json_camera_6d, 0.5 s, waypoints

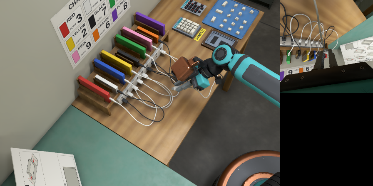R 155 -26 1183, -70 45 55, 16 85 -49, 15. Camera 1199, -6 -48 -87
{"arm": {"position": [0.155, -0.026, 1.183], "rotation": [0.696, 0.255, 0.671, 0.164, 0.854, -0.494], "gripper": 0.015}}

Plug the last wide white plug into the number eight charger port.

{"arm": {"position": [0.110, -0.166, 1.258], "rotation": [0.631, 0.612, 0.477, -0.458, 0.790, -0.408], "gripper": 0.000}}
